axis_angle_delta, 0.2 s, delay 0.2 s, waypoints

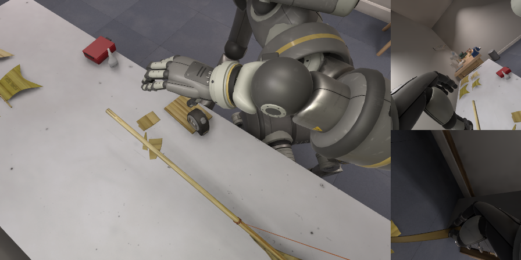R 565 -50 345, 19 -43 -88, 84 54 -8, 0, tips 13 35 103, 17 44 105, 3 42 105, -10 38 102, -23 40 92. L 571 273 1092, 38 -26 -89, -74 50 -45, 66, tips 12 0 104, 18 -79 105, 4 -78 106, -11 -79 102, -23 -80 90. Camera 578 566 1466, -8 -48 -87, -99 14 1

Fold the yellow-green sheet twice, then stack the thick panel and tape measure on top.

right position: -0.3 -0.1 -1.4; rotation: 0.23 0.02 -0.97 0.5; thumb: 0.2 2.9 -1.7; index: -0.1 -2.6 -1.6; middle: 0.1 -1.6 -1.1; ring: 0.0 0.0 0.0; little: 0.0 0.0 0.0
left position: 0.0 0.0 0.0; rotation: 0.09 0.99 0.13 0.6; gripper: 6.6; index: 0.0 0.0 0.0; middle: 0.0 0.0 0.0; ring: 0.0 0.0 0.0; little: 0.0 0.0 0.0
